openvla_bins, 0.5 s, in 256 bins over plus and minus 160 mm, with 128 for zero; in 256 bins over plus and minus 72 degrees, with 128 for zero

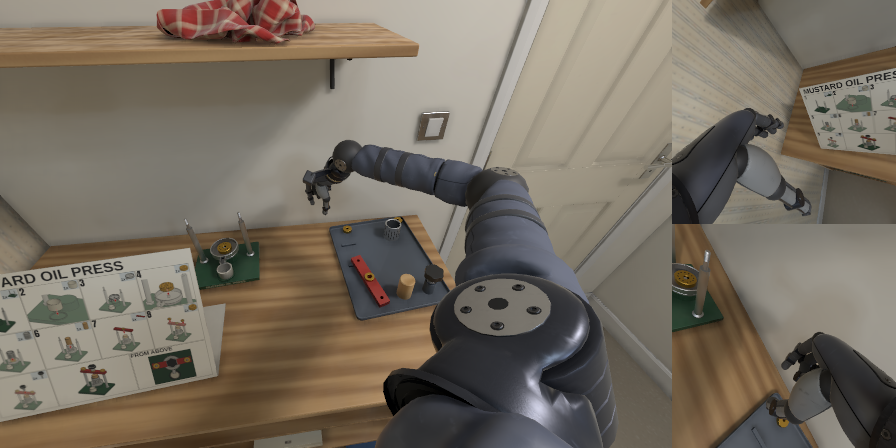R -52 -54 813, 0 75 66, -65 -50 57, 28, tips 15 17 125, 15 76 126, 6 43 74, -10 40 66, -22 39 59. L -543 132 215, 0 75 66, 73 45 -51, 96, tips 15 12 123, 21 -106 124, 4 -106 125, -13 -107 122, -28 -104 102. Base. Head -47 41. Camera 669, 0 -75 -66

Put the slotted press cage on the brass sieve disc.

216 128 154 128 127 127 73 128 128 128 128 128 128 128 128 128 128 128 128 128 128 128 128 128 128 128 128 128 255 128 128 128 128 128 128 128 128 128 128 128 128 128 128 128 128 128 128 128 128
